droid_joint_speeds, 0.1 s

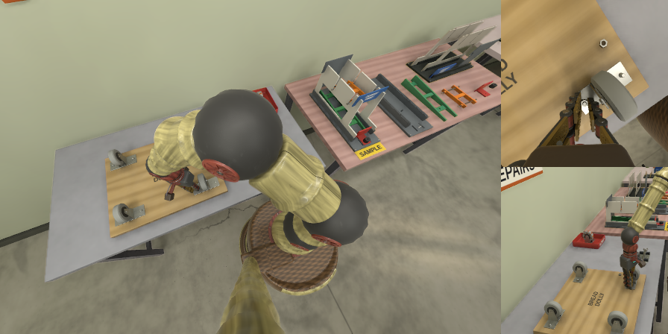R joints -51 4 37 101 -6 41 83, 342 355 50, 2 -8 -100, -46 -88 7, 13. Torso joints 239. Camera 33 177 800, 41 -13 -91, -29 -96 0

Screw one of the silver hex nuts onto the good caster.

[0.01, -0.02, 0.03, -0.02, 0.04, 0.00, 1.47, 1.00, 0.000]
